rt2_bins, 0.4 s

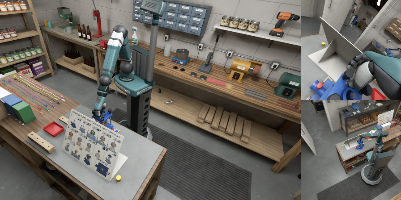R 481 272 236, -4 12 -99, 93 36 0, 15, tips 6 26 124, 25 68 125, 7 44 67. Base. Camera 857 1003 1008, -60 -52 -61, -70 70 9

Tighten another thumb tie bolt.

0 128 128 128 128 128 128 255 133 138 127 124 117 126 128 128 130 128 128 128
